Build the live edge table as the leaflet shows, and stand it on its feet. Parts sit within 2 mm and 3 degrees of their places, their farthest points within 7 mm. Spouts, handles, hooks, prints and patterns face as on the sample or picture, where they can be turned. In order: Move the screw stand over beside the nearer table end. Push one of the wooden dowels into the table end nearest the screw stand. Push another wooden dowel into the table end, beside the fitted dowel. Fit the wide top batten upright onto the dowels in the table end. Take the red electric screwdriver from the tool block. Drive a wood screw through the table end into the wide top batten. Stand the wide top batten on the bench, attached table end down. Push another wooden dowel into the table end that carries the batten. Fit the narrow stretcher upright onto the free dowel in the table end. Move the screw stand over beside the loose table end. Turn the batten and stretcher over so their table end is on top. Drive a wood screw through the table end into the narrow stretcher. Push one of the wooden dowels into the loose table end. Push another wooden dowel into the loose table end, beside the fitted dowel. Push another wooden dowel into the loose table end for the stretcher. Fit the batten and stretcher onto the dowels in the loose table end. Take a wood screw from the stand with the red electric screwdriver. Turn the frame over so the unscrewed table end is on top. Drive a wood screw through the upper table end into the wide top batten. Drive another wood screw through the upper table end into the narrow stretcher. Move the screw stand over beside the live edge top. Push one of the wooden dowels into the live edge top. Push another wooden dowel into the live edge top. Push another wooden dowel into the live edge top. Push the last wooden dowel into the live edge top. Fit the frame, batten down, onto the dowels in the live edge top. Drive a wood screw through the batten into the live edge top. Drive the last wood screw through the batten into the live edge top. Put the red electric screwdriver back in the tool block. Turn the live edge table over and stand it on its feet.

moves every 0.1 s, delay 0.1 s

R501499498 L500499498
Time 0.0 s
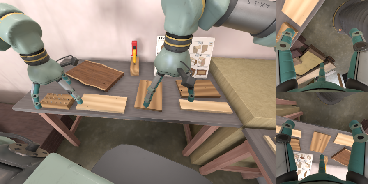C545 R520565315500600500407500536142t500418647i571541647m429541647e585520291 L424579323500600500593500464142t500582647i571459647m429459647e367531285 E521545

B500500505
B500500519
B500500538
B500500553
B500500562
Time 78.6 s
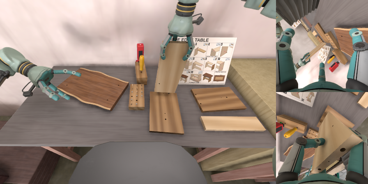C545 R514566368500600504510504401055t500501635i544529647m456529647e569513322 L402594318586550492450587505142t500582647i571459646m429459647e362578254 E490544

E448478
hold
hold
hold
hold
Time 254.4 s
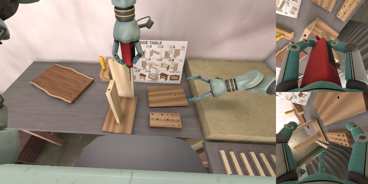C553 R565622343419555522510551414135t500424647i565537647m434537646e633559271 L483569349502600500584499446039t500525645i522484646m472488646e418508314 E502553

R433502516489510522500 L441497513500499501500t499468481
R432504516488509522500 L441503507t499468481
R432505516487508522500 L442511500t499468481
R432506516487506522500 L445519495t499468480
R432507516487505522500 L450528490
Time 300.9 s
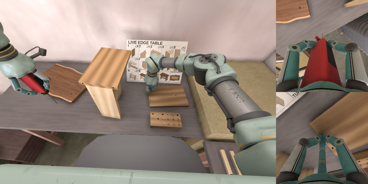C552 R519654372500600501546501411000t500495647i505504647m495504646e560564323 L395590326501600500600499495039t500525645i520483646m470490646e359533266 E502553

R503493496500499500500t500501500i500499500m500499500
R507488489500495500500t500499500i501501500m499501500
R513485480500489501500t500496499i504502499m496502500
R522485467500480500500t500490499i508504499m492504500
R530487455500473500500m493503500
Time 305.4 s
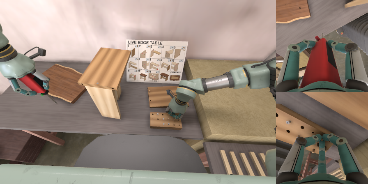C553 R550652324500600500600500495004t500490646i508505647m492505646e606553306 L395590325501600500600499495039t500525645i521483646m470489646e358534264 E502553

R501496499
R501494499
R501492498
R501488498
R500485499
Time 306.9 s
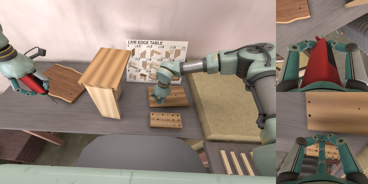C553 R525646347501600499589499455004t500490646i508505647m492505646e583554318 L395590325501600500600499495039t500525645i521483646m470489646e359534264 E502553

R476509523501513500500
R485508515501509500500
R493507507
R498505502
hold
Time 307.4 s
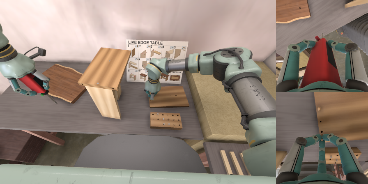C553 R519649353501600499584499445004t500490646i508505647m492505646e573559320 L395590325501600500600499495039t500525645i521483646m470489646e359534264 E502553

hold
hold
R501501498
R501503499
R501506499
R501507499
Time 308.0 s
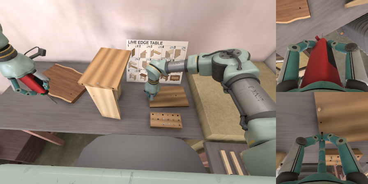C553 R519651353501600500584499446004t500490646i508505647m492505646e573560320 L395590325501600500600499495039t500525645i521483646m470489646e359534264 E502553

R501507498
R501506498
R501505498
R501503499
R501501499
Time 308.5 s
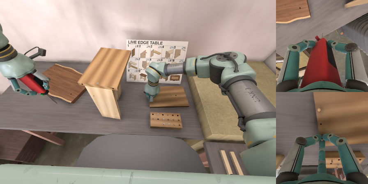C553 R519654353501600500584499446003t500491646i508505647m492505646e572562320 L395590325501600500600499495039t500525645i521483646m470489646e359534264 E502553

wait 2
Rt500504498i494496496m506496496
Rt500501499i498499499m502499499
R501499499t500499500i501500500m499500500
Rt500498500i502501500m498501500
Rt500496500i503502500m497502500
hold
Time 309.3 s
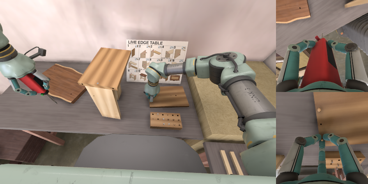C553 R519654353501600500584499446009t500487646i511506647m489507647e572562320 L395590325501600500600499495039t500525645i521483646m470489646e359534264 E502553

Rt500498500i502501500
Rt500499500i502501500m499501500
Rm499500500
R502493499500500501500m499500500
R502488499t500499501
R502484499501500501500
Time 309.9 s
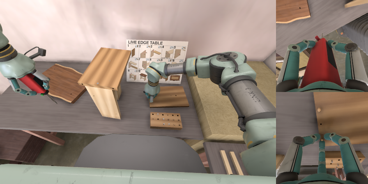C553 R519652353500600500584500446013t500486646i513508647m487507647e573561320 L395590325501600500600499495039t500525645i521483646m470489646e359534264 E502553

R501484498
R501489498
hold
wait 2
Rt500506500i496497500m504497500
hold
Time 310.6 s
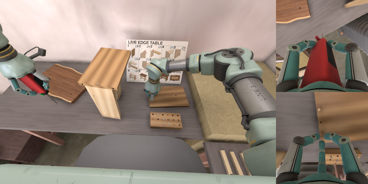C553 R519649353500600500584500446014t500485647i513508647m487507647e574558320 L395590325501600500600499495039t500525645i521483646m470489646e359534264 E502553

Rt500506500i496497500m505497500
R501500499t500506500i495497500m505498500
R501501499t500505500i495497500m505498500
R501503499i495497500m505497500
R501506499t500505497i495497497m505497497
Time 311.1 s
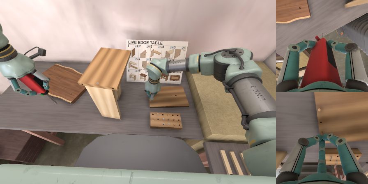C553 R519649353500600500584500446000t500493648i507504648m493505648e574559320 L395590325501600500600499495039t500525645i521483646m470489646e359534264 E502553

R501508499t500506497i494496496m507496496
R501509499m506496496
R501509499t500509496i491495495m509494495
R502511499
R502513499
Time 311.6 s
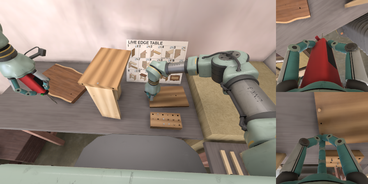C553 R519652354500600500584500446000t500495647i505504647m494505647e573562321 L395590325501600500600499495039t500525645i521483646m470489646e359534264 E502553

R502514499499500500500
R502514499
R502513499
R502513499500500500500
hold
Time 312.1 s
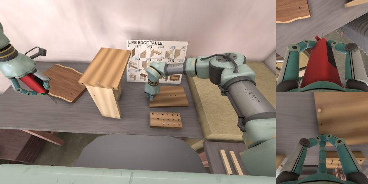C552 R519654355500600500584500445000t500496647i506504647m495505646e572563322 L395590325501600500600499495039t500525645i521483646m470489646e359534266 E502553

hold
R502503498t500505498i494496497m506495497
R503494497500499500500t500501499i498498499m502498499
R506489492500495500500t500499500i501500500m499500500
R510486485500489500500t500497500i502501500m497502500
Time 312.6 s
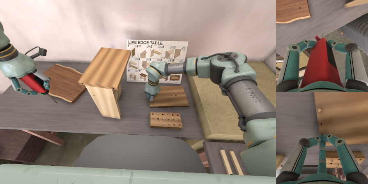C553 R520652353500600500585500447000t500494647i507505647m494505647e574561320 L395590325501600500600499495039t500525645i521483646m470489646e359534264 E502553

R516485474500481500500t500490499i508504499m491505500
R522486465500474500500i506503499m493503500
R527490458500468500500m494502500
R530494454500464500500t500497500i503501500
R531496452499461500500
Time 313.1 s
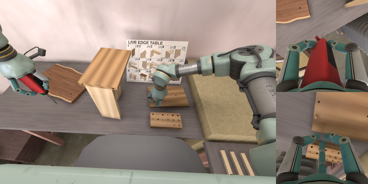C553 R531648336500600500600500493016t500484646i514508646m486508647e587553317 L395590325501600500600499495039t500525645i521483646m470489646e358534264 E502553

R531496452499461500500
R528497456499464500500e524485488
R524497461500470500500
R518497471500478500500e516495491
R513498480500485500500e513504492
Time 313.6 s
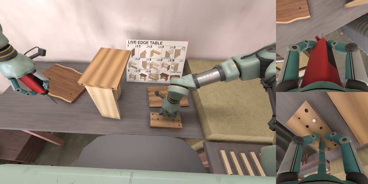C553 R541646318500600500591500541017t500484646i514508646m486508647e598547311 L395590325501600500600499495039t500525645i521483646m470489646e358534264 E502553

R507499489499492500500e509505495
hold
hold
hold
R501499499
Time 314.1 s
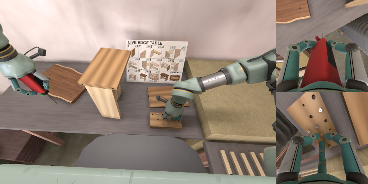C553 R542646317500600499589500545017t500484646i514508646m486508647e601549309 L395590325501600500600499495039t500525645i521483646m470489646e358534264 E502553

hold
R501500499501500500500
R501503498
R501507498
R501509498
R501510499 Lm545523467
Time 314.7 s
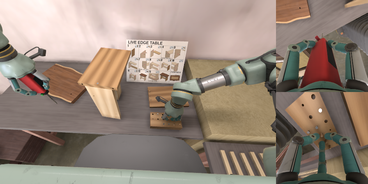C553 R542649317500600500589500545017t500484646i514508646m486508647e600551310 L395590325501600500600499495039t500525645i521483646m470489646e358534264 E502553

R501510499501500500500
R501508499
R501505498
hold
hold
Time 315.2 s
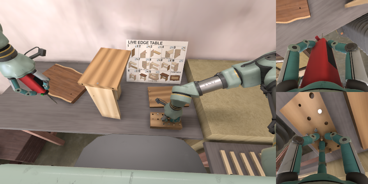C553 R542652317500600501589500545017t500484646i514508646m486508647e600553310 L395590325501600500600499495039t500525645i520484646m470490646e358534264 E502553

hold
Rt500504500i497498500m503498500
Rt500505500i496498500m504497500
Rt500505500i496498500m504497500
Rt500505500i496498500m505497500
Rt500505500i496497500m505497500
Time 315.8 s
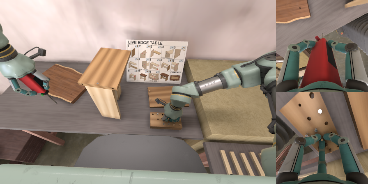C553 R542652317500600501589500545007t500489647i511506647m490506647e600553310 L395590325501600500600499495039t500525645i520484646m470490646e358534264 E502553

Rt500505500i496497500m505497500
R501500499t500502499i497498498m503498498
Rt500505497i493496495m508496495
Rt500506496i491495494m509495494
Rt500506496
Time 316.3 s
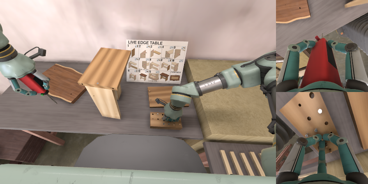C553 R542652317500600500589500545003t500491647i509505646m492505647e600553310 L395590325501600500600499495039t500525645i520484646m470490646e358534264 E502553

Ri492496496
Rm508496495
hold
hold
hold
